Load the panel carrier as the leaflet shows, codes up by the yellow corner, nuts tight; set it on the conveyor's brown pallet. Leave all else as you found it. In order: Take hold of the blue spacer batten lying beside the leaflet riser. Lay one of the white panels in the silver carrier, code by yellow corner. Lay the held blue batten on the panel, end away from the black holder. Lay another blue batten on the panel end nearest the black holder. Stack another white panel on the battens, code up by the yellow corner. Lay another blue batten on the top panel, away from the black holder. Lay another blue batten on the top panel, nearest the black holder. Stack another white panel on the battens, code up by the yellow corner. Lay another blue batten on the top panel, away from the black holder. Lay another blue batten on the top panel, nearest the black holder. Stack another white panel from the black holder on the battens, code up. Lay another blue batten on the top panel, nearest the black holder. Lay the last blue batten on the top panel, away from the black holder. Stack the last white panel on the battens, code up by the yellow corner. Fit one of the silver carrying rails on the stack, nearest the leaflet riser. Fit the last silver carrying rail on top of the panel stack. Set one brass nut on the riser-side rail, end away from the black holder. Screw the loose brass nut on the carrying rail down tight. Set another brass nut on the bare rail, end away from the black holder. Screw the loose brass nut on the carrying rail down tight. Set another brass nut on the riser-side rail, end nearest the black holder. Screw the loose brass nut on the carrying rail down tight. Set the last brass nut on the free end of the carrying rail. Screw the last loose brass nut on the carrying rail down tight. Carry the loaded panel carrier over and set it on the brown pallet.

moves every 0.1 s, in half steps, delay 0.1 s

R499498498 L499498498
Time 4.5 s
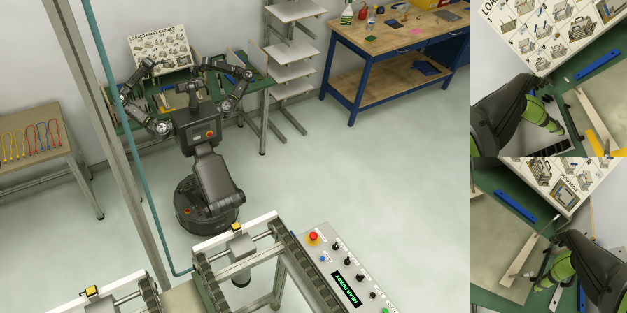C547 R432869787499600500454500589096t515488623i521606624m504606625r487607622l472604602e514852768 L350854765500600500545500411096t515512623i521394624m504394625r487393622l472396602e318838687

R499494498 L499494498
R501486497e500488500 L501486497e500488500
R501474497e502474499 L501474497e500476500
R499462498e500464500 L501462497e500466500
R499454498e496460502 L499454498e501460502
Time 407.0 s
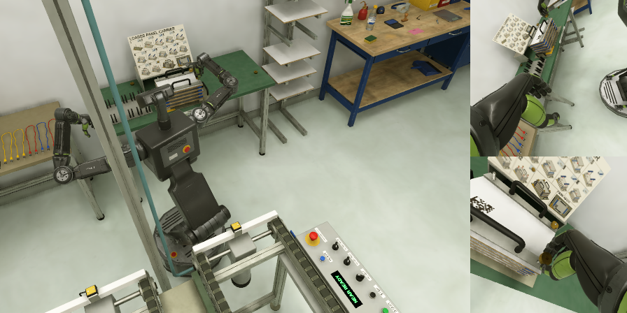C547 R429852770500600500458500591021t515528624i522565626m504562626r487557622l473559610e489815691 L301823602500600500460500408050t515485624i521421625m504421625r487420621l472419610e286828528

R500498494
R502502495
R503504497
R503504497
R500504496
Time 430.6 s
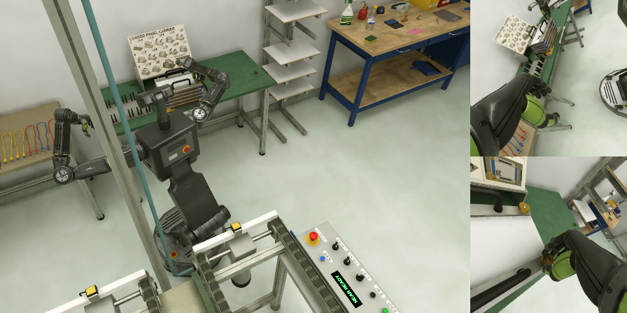C547 R428859771499600501559500581018t514529623i521561625m502564626r487556621l473558609e470810700 L301823602500600500460500408050t515485624i521421625m504421625r487420621l472419610e286828528

Rt507541480i500473488
hold
Rm499477490
R500500496498506501500
R500500496498546501500
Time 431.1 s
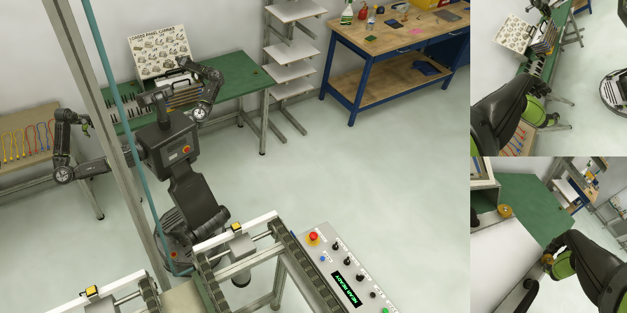C547 R428858771500600501574499568018t514530624i521560625m503564627r487553621l473555609e466809701 L301823602500600500460500408050t515485624i521421625m504421625r487420621l472419610e286828528

R500500496498580501500
R498500494498562501500
hold
hold
hold
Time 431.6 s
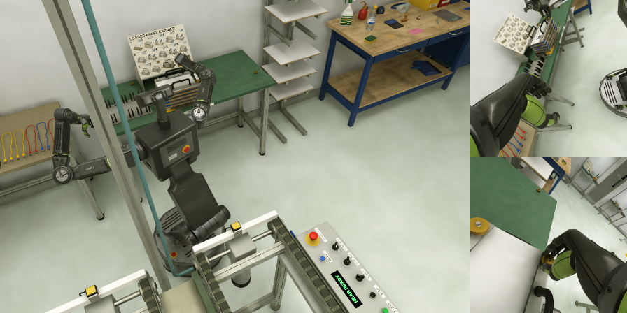C547 R429858772501600501595499532017t515530624i520560625m501564627r487553621l473555609e454809704 L301824602500600500460500408050t515485624i521421625m504421625r487420621l472419610e286828528

R498500494498526501500
R498500496498552501500
R498500496501560502500
R498500496501550502500
R498500494499528503500
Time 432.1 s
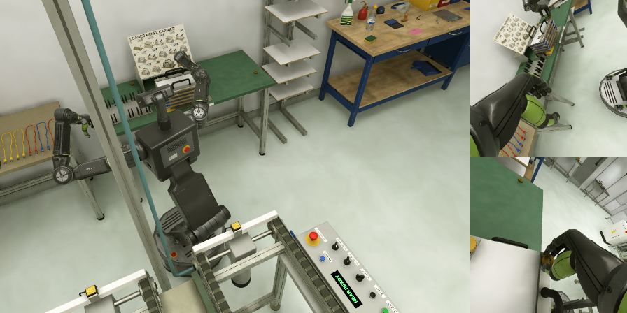C547 R429858772501600501600499499017t514530624i520560625m501564627r487553621l473555609e439812705 L301823602500600500460500408050t515485624i521421625m504421625r487420621l472419610e286828528

Rm504477489
hold
hold
Rt504527490i500484494m500485494
Rt500505499i500497499m499497499
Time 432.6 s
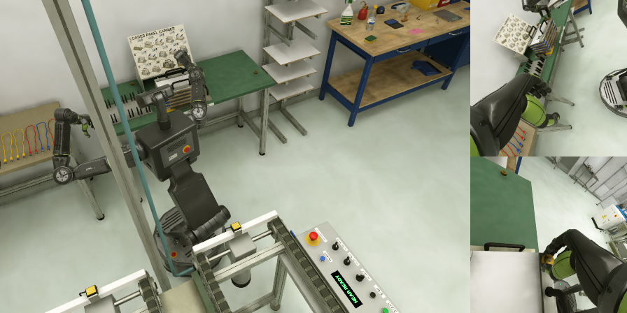C547 R430858772500600501600500491018t514529624i520559625m505564627r487553621l473555609e437812705 L301823602500600500460500408050t515485624i521421625m504421625r487420621l472419610e286828528

Rt500498500i499502500m499501500r500502500l500502500
Rt500496500i499504500m499503500r500505500l500504500
Rt500493500i499507500m499507499r500512500l500511500
Rt501487500i499516499m500512498r500521500l499519501
Rt501491500i500516498m501511497l499515501
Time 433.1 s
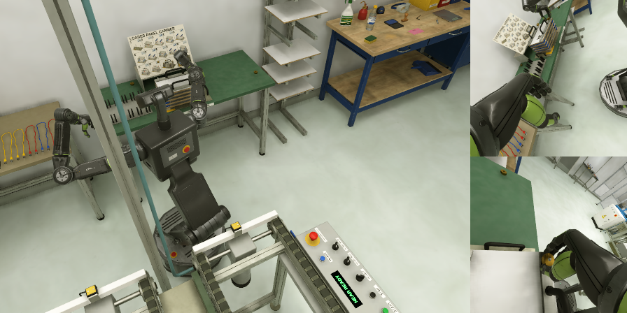C547 R429859772500600500600500491030t514523624i520567626m503571627r487561621l472563609e437813705 L301824602500600500460500408050t515485624i521421625m504421625r487420621l472419610e286828528

Rt501495500i501510499m501505498r500512500l500512500
Rt500500501i501501500m501500499
Rt500501500i500497501m500498500
R502498499500490500500t500501500i500497501m500498501
R502498499500466500500e551480498
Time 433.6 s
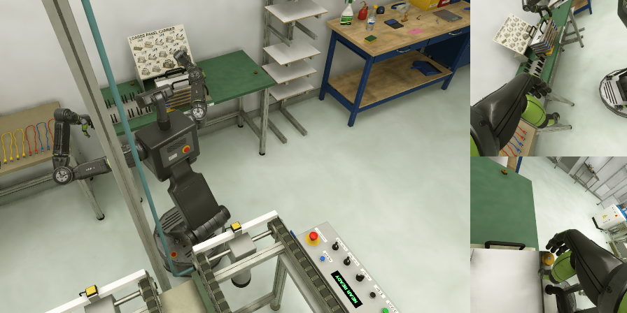C547 R429859772500600500600500492045t515517624i521577625m504577625r487577621l472578609e438812705 L301823602500600500460500408050t515485624i521421625m504421625r487420621l472419610e286828528

R501498497500446500500
R502498495500438500500
R500496496500424500500
R498496496500406500500
R498496494500394500500
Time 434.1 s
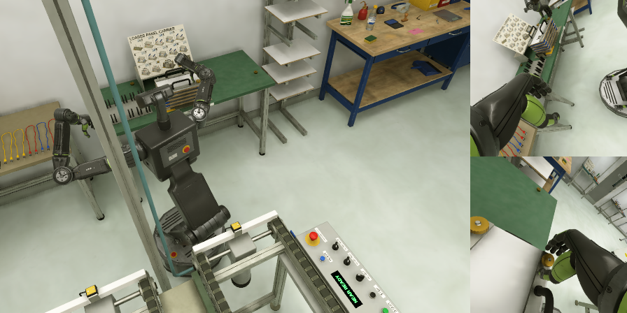C547 R429859771500600500587500549044t515517624i521576626m504576626r487577621l472578609e463809702 L301823602500600500460500408050t515485624i521421625m504421625r487420621l472419610e286828528

R498496494500390500500e603516466
R500496494500390500500
R502498495500390500500
R503498497503396501500
R504498498503406501500
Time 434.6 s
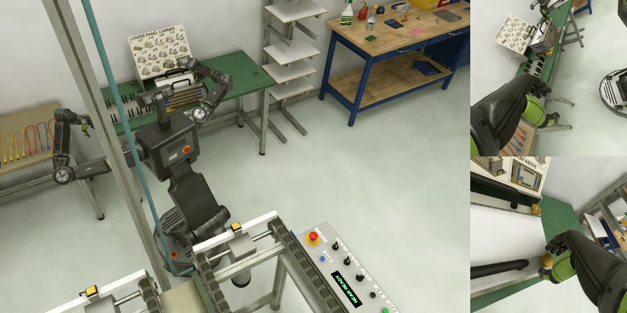C547 R428859770501600500503500600044t515517624i521576626m504576626r487577621l472578609e486815693 L301823602500600500460500408050t515485624i521421625m504421625r487420621l472419610e286828528

R504496498500422500500
R503496501501456502500
R500498500501486502500
hold
hold
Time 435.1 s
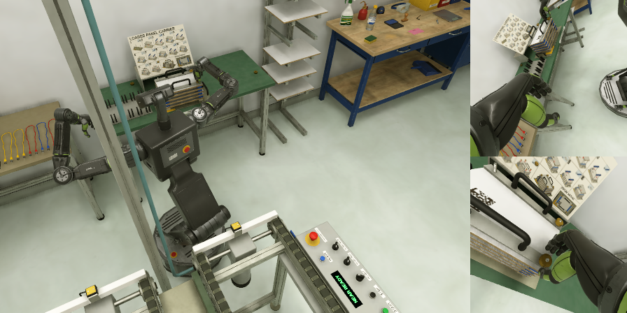C547 R429859770500600501458499591044t515517624i521576626m504576626r487577621l472578609e489817691 L301824602500600500460500408050t515485624i521421625m504421625r487420621l472419610e286828528

R501496497
hold
R503496497
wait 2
Rt500502500i500497500m500497500r500498500l500498500
Rt500505500i500495500m500494500r500495500l500496500
Ri500495500l500496500
Rt500504500i500494500m500494500r500495500l500496500
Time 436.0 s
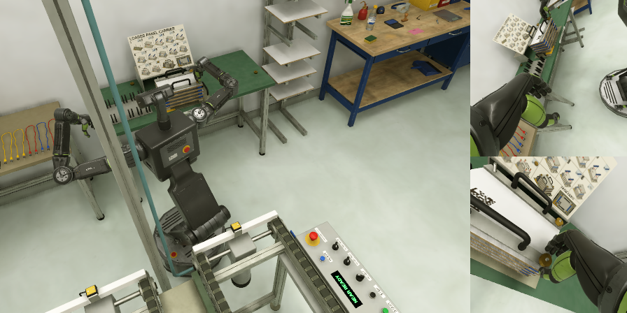C547 R429859770500600501458500591035t515521624i521572626m504571626r487573621l472575609e489817691 L301823602500600500460500408050t515485624i521421625m504421625r487420621l472419610e286828528

Rt500504500i500494500m500494500r500495500l500495500
Rt500504500i500494500m500494500r500495500l500495500
Rt500504500i500494500m500494500r500495500l500495500
Rt500499500i500494500m500494500r500495500l500495500
Rt500499500i500499500m500494500r500495500l500494500
